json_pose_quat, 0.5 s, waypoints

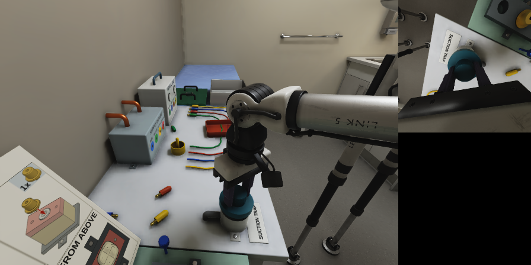R 655 -19 95, 0 0 -100, 95 30 0, 42. Camera 805 233 438, -20 -83 -52, -97 24 -1
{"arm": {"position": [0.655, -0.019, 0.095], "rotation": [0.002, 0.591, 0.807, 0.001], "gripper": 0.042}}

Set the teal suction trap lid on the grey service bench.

{"arm": {"position": [0.700, -0.051, 0.126], "rotation": [0.002, 0.684, 0.730, 0.001], "gripper": 0.031}}
